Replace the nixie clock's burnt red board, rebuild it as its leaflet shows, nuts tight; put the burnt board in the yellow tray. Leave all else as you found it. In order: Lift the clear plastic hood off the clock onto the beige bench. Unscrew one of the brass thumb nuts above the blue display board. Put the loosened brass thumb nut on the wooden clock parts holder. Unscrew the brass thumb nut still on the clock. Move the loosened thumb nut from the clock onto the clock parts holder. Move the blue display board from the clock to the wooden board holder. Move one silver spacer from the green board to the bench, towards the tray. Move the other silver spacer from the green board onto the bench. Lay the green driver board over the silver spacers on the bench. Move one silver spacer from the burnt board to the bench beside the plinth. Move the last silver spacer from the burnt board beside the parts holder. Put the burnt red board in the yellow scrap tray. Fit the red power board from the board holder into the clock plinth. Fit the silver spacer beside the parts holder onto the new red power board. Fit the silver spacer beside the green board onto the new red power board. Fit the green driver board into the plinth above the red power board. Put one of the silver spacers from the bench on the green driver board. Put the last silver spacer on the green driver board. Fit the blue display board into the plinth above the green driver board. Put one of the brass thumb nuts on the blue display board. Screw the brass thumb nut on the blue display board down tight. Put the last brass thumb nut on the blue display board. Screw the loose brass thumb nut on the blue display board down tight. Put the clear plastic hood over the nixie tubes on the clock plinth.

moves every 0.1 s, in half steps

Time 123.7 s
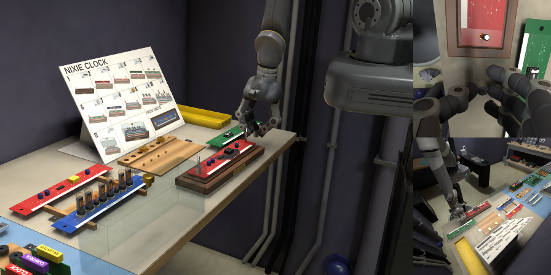C521 R545621579491600505416490553013t500481675i530515677m500518678r470515677e564457564

R508544517
R503526506t500502499
R500510500t500501500m500499500
Rt500499500i500501500m500501500r500501500
R500500500t500498500i500503500m500502500r500503500
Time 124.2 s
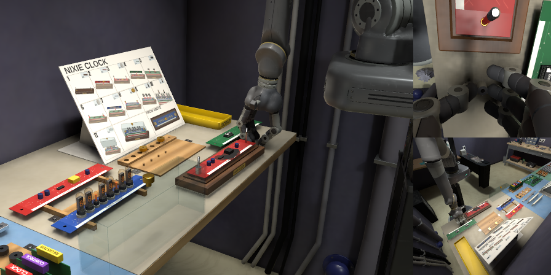C521 R546630582491599505416490553014t500481675i530515677m500518678r470515677e561463568

Rt500496500i500504500m500503500r500504500
Rt500495500i500505500m500505500r500505500
Rt500495500i500505500m500504500r500505500
Ri500504501r500504501
Ri500503501r500503501
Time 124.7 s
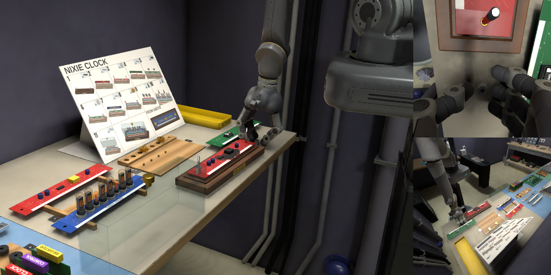C521 R546630582491599505416490553025t500475676i530522678m500523678r470522678e561463568

hold
hold
R498472496t500501500i500499500m500498500r500499500
R495444489t500503499i500498499m500497499r500498499
R480436464t500501500i500499500m500499500r500499500
R461442435
